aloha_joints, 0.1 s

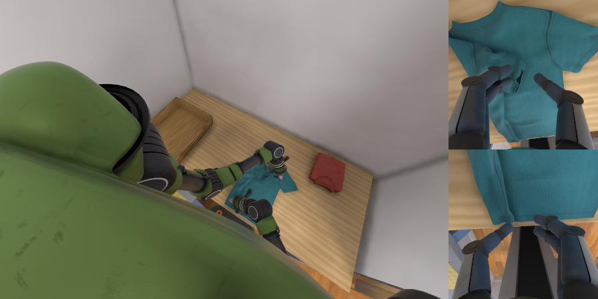R joints -53 -25 115 28 -60 133, 208 21 72, 0 0 -100, 4 -100 0, 33, tips 0 -26 145, 12 25 146, -12 25 147. L joints -27 10 81 37 -83 93, 479 -47 74, 10 1 -100, -34 -94 -4, 34, tips 0 26 146, 12 -26 147, -12 -25 146. Torso joints 749. Base. Camera 85 34 935, 38 25 -89, 55 -84 0
[-0.469, 0.182, 1.411, 0.648, -1.446, 1.620, 0.27, 0.000, 0.026, 0.146, 0.012, -0.026, 0.147, -0.012, -0.025, 0.146, -0.921, -0.445, 2.006, 0.492, -1.041, 2.318, 0.27, 0.000, -0.026, 0.145, 0.012, 0.025, 0.146, -0.012, 0.025, 0.147, 0.749, 0.000, 0.000, 0.000]

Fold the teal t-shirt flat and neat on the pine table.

[-0.477, 0.190, 1.402, 0.648, -1.446, 1.620, 0.28, 0.000, 0.026, 0.146, 0.012, -0.026, 0.147, -0.012, -0.025, 0.146, -0.908, -0.455, 2.012, 0.500, -1.043, 2.302, 0.27, 0.000, -0.026, 0.145, 0.012, 0.025, 0.147, -0.012, 0.025, 0.147, 0.749, 0.000, 0.000, 0.000]
